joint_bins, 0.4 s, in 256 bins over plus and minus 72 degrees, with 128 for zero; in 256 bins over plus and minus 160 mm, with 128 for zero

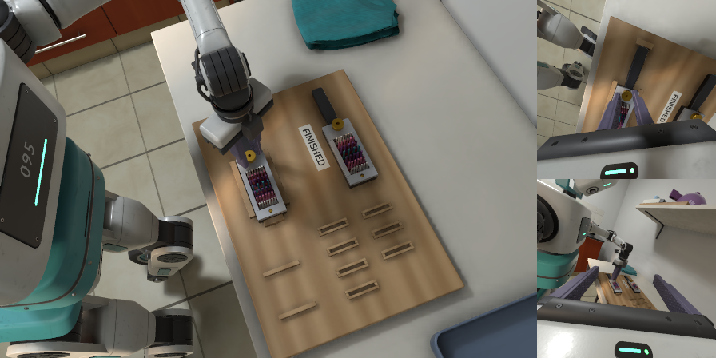R joints -12 45 55 117 -38 94 -60, 290 -302 332, 26 96 -7, 93 -24 27, 128. L joints 85 38 -87 113 -94 91 -151, 404 133 71, 0 1 -100, 72 69 0, 27. Torso joints 325. Camera 486 -292 849, -6 43 -90, 99 -7 -10

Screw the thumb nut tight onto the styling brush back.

128 128 128 128 128 128 128 255 127 128 130 128 128 129 215 54 128
